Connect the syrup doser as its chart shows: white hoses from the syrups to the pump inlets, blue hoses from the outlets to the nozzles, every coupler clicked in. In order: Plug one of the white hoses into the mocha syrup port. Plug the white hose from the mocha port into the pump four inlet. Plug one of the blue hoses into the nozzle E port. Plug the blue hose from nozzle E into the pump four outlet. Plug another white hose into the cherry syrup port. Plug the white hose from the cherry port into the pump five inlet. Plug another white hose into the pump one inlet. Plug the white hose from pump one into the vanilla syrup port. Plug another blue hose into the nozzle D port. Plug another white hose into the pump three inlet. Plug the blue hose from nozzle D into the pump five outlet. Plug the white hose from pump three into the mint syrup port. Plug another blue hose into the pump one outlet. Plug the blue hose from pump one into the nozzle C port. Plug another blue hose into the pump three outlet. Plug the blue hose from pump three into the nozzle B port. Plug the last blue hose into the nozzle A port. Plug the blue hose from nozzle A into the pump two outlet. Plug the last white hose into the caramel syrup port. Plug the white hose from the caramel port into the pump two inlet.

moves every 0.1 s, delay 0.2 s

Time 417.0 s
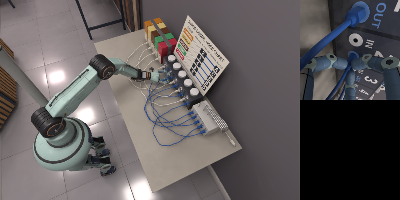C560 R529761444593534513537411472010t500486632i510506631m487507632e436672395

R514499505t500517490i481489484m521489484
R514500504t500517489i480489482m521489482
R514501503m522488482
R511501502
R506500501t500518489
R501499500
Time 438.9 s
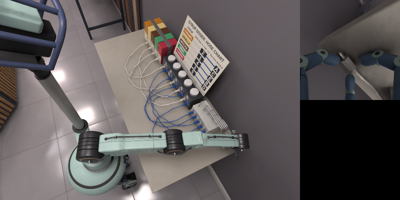C560 R627772329527593524421507561036t500475632i523513632m477513632e525698306

Rt500496500i500500499m501499499
Rt500497499i500500499m504497496
Rt500499498i499499497m507496494
Rt500502498i496498497
R499501500t500505498i495497497m507496497
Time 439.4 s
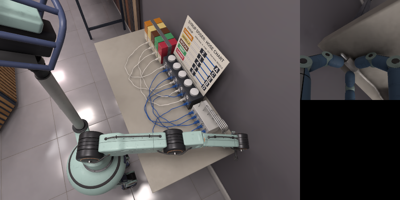C560 R627772329527593524421508561022t500479632i515509631m484509632e525697307

R497501498500502501500i494497498
R493500496499504503500m506498498
R489500494499507505500m506500498
R487500493498508506500t500501500i497497497m503502499
R484500491497510507500
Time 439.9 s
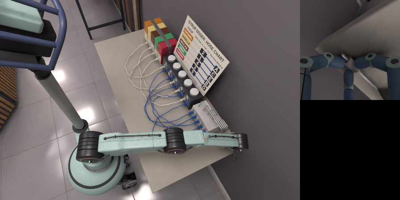C560 R625772327525594522423506564017t500482631i514509632m486505630e525693307

R481501490497512508500
R479501489496514508500i496496497m504502499
R479501489496514509500i495496496
R479501490496514509500i494496496m505502499
R481501490495513508500t500501499i493496495
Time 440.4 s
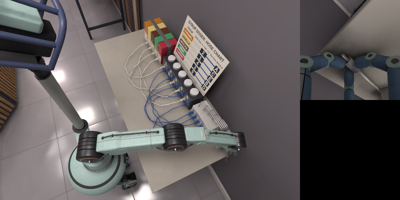C560 R615772322517598512439501579017t500482631i515508631m486506630e523682307

R483501491495512507500m506502498
R485501492496510506500
R488501494497508504500t500501500
R491501495498506503500i495497497m503501499
R495502498499503502500t500500501i498499499m501501500
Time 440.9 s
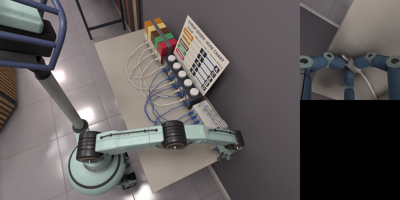C560 R605773316506600502458501591017t500483630i515508631m486506630e522676308

R498503499t500499500i501501500m499501500
R499504500t500496500i503502500m497502501
R500504500t500499501i500500501m500503502
Rt500503500i496498499m503501500
R501501501t500505500i494497498m505499499
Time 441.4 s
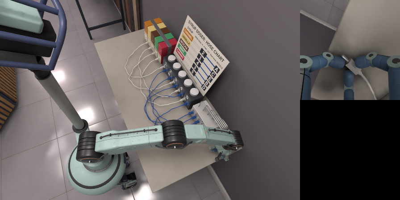C560 R603774315504600500462501592021t500480631i517509631m485506630e522675308

Rt500505499i493497497m506498498
hold
Rt500504498i493496496m506499498
hold
hold
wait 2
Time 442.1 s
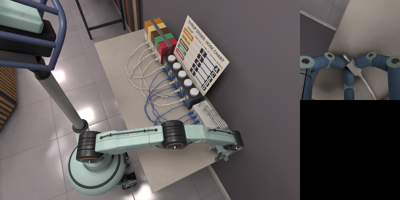C560 R604774315504600500462501592017t500483632i516509632m487506630e522676308

R500500500
R500499501
R500497500
R500493499t500502499i495497497m503501499
R500488498
R499484496m503502499
R499481494
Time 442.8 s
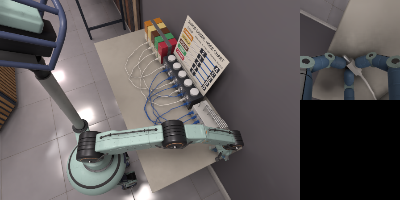C560 R603772315504600500462501592016t500484631i516509632m487505631e522674308

R499481493
R499485493t500501499
R499491496
R500497499499500501500
Ri495497498
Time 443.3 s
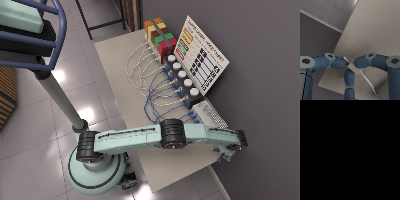C560 R603763312504600500462501592016t500484631i515509632m487506631e520668306

hold
hold
R490499494501505500500i495497497m504500498
R480496488501510499500
R471492483501513498500i494497496m505500497
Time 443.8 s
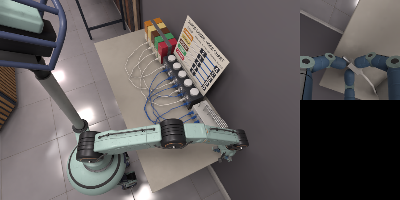C560 R603762312503600500462502592016t500484631i515508632m487506631e520668306

R464491480500516499500t500502499m506500497
R460491477500519499500t500501499m505500497
R460490477501519499500t500502499m506500497
R461487477501519499500i493496495m507499496
R461484477501519499500i492496495
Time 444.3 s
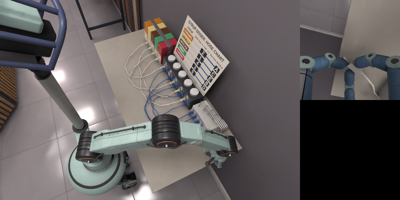C560 R587759302506600500487501599016t500484631i515508632m487506631e511648302

R462479477501519499500t500502499
R464473479501517500500
R466465480501513501500
R468459481500509501500
R472455483500506501500
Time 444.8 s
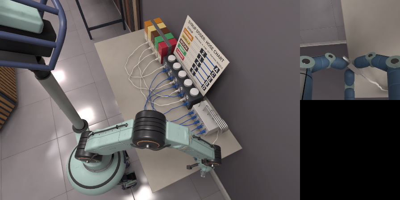C560 R567749289509600499522498598015t500485631i515508632m487506631e496630297

R475452485500506502500
R477450486500506502500
R478449486500506501500
R478448486500506501500
R478448487500507502500
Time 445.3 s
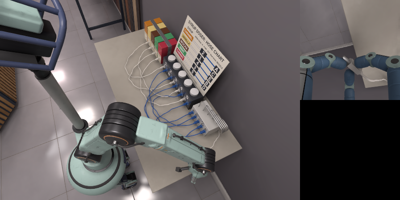C560 R552725280508600499536498593015t500485631i515508632m487506631e475615295

R479448487500507502500
R479449487500506501500
R479448487500506501500
R480447488500506501500m507499495
R481448489500505500500
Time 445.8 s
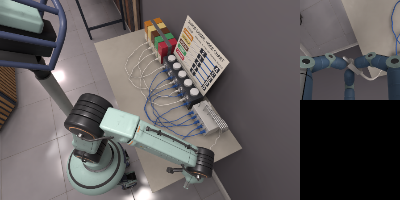C560 R540698273508600498547498588015t500485631i515508632m487506631e456607297

R480447490500504499500t500502500
R480447491500503499500i491497495
R481447491500503499500
R481446490499504499500
R481448490499504500500t500501499
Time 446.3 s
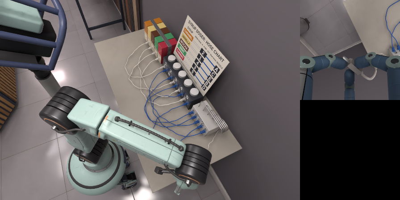C560 R529670267509600497555497583015t500485631i515508632m487506631e443604300

R481448491499504500500
R482448491499504499500
R482450492500504499500
R484454492500503499500t500501500
R487464493499502500500m508500496
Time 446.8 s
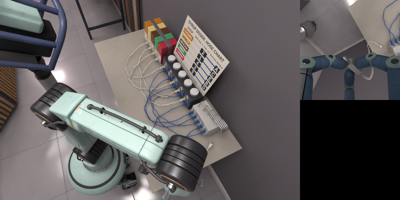C560 R519641261512599495561497579015t500485631i515509632m487506631e438604302

R491474495499502500500
R496486498
R499495499t500500501i493497495m506501496
Rt500499501i494497497m505501498
R500500500i493497496
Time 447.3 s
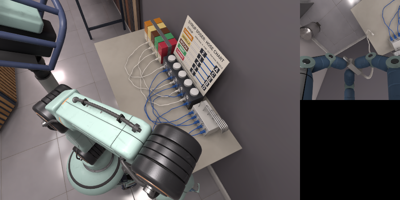C560 R513624258513599494565496576015t500485631i515509632m487506631e440604301

hold
Rm505501497
hold
hold
hold
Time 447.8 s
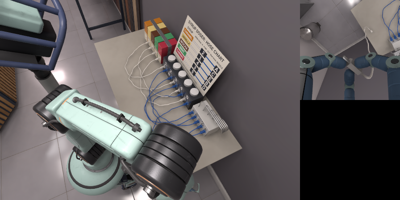C560 R513624258512599494565496576015t500484632i515509632m487506631e440604301

hold
hold
hold
hold
hold
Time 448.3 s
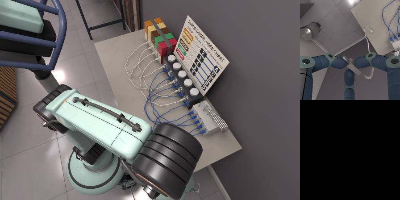C560 R513624258512599494565496576015t500484632i515509632m487506631e440604301

hold
hold
hold
hold
hold
hold
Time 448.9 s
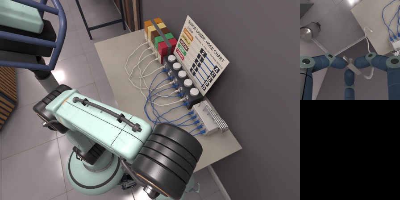C560 R513624258512599494565496576015t500484632i515509632m487506631e440604301

R508500503501504499500
R515500507502508499500
R522501511502512499500
R525501512502514498500
R525501513503514498500
